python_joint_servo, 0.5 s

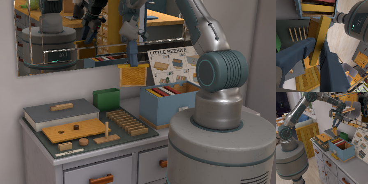R joints 2 43 78 6 85 -78, 574 7 269, -43 12 -89, -86 25 45, 19. Torso joints 306. Base. Camera -911 869 748, 81 -48 -33, -50 -86 3
arm.servo_j([0.035, 0.755, 1.363, 0.107, 1.475, -1.361])
arm.gripper.move(0.019)
torso.move(0.306)
base.move(0.000, 0.000, 0.000)

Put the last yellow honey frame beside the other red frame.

arm.servo_j([0.195, 0.704, 1.449, 0.198, 1.421, -1.181])
arm.gripper.move(0.010)
